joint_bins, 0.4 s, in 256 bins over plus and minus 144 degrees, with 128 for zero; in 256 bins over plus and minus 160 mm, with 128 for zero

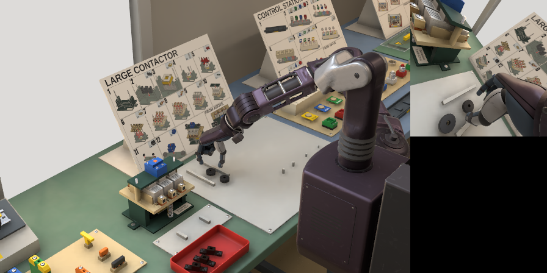R joints 109 48 -125 106 69 -36 46, 540 -150 41, 0 0 -100, 91 42 0, 25, tips 13 13 105, 13 65 106, 6 36 62, -8 33 55, -18 32 50. Torso joints 606. Base. Camera -394 896 979, 58 -63 -52, -74 -67 -1

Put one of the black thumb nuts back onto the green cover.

128 128 128 128 129 128 127 80 128 128 128 128 128 128 128 128 128 128 128 128 128 128 128 127 128 128 128
